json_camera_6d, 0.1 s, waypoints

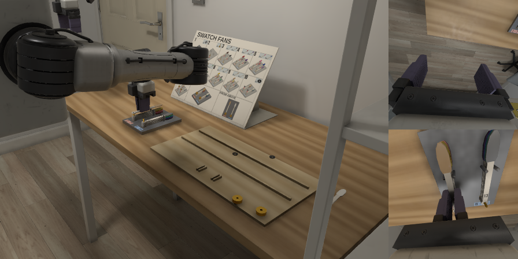R -185 -80 1263, 0 90 44, 64 34 -69, 9. L -462 -380 1305, 0 90 44, 63 34 -70, 94. Base. Camera 538, 0 -90 -44
{"right": {"position": [-0.185, -0.080, 1.263], "rotation": [0.764, -0.283, 0.579, 0.645, 0.336, -0.686], "gripper": 0.009}, "left": {"position": [-0.462, -0.380, 1.305], "rotation": [0.780, -0.272, 0.564, 0.626, 0.345, -0.700], "gripper": 0.094}, "base": [0.000, 0.000, 0.000]}

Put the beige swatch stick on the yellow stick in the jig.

{"right": {"position": [-0.184, -0.075, 1.266], "rotation": [0.766, -0.277, 0.580, 0.643, 0.342, -0.686], "gripper": 0.000}, "left": {"position": [-0.462, -0.380, 1.305], "rotation": [0.780, -0.272, 0.563, 0.626, 0.345, -0.700], "gripper": 0.094}, "base": [0.000, 0.000, 0.001]}
